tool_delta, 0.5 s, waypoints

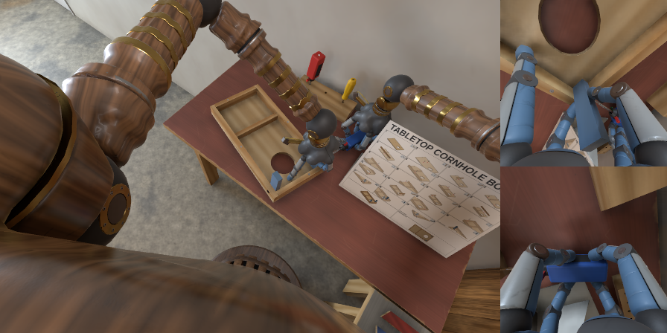R 443 832 549, -4 100 3, 97 4 -25, 50, tips 0 -34 176, 31 -5 175, -5 35 176, -38 5 178. L 252 802 429, 21 97 13, -53 0 85, 27, tips 0 23 177, 123 0 174, -1 -24 177, -124 0 174. Base. Camera 875, 0 90 45, 100 0 0

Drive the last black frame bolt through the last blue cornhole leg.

R504500500500500500485t497522489i473525483m518465478r535476479 L502500510500501500485t500474484i506500496m501538474r495500496 B500500500
